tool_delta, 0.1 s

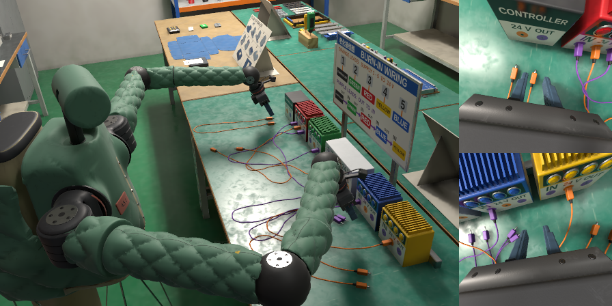R 317 923 1104, 41 91 8, 20 -1 -98, 31. L 125 953 1902, 42 91 5, 13 -1 -99, 31. Camera 1024, -4 52 85, 100 7 0

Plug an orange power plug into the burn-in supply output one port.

R500500500 L497500506500500502500
